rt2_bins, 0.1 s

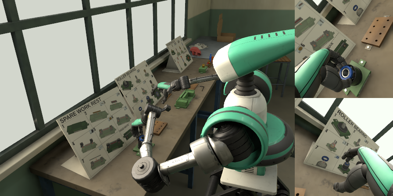R 534 -358 147, 40 -12 -91, 88 -23 42, 69, tips 15 4 124, 24 89 126, 7 89 125, -10 40 66, -21 39 59. L 482 -48 73, 0 0 -100, -88 48 0, 37, tips 15 -21 124, 21 -72 126, 4 -72 125, -12 -67 122, -28 -68 109. Base. Camera -14 896 782, 40 -81 -42, -90 -43 -3

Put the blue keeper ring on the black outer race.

0 128 128 128 128 128 128 70 128 128 128 128 128 128 128 128 128 128 128 128 128 128 128 128 128 128 128 128 128 197 128 127 128 128 128 128 128 128 128 128 128 128 128 128 128 128 128 128
